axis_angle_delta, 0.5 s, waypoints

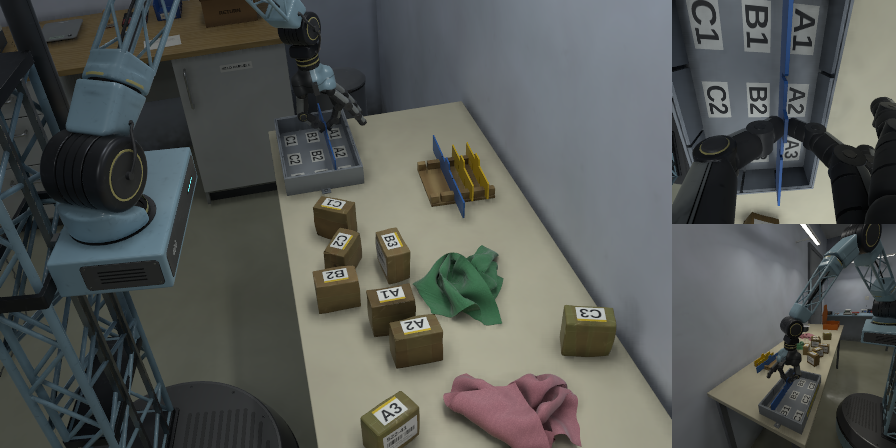R 450 610 101, 13 1 -99, 98 12 13, 0, tips 0 -10 175, 30 100 175, 0 10 177, -30 100 175. Camera 502 -1017 1019, -3 79 -61, 100 -4 -9

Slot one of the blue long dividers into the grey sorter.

position: 0.0 0.0 -1.4; rotation: 0.82 0.58 0.01 0.5; gripper: 0.1; thumb: 0.0 2.4 -1.3; index: 0.0 0.0 0.0; middle: 0.0 -3.7 -2.3; ring: 0.0 0.0 0.0
